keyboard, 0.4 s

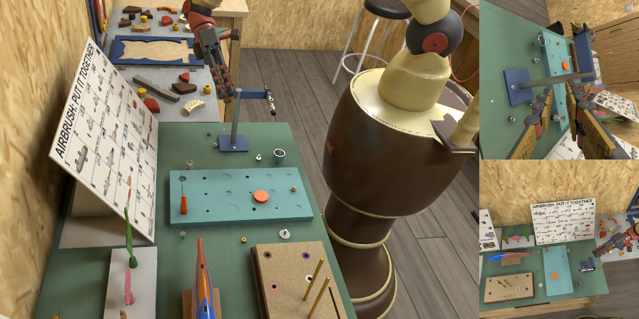R 19 575 869, 35 44 -83, -8 -87 -49, 21. Base. Camera 713, 7 68 73, 100 -10 0

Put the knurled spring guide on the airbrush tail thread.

> a23 f44 s27 i21 q6
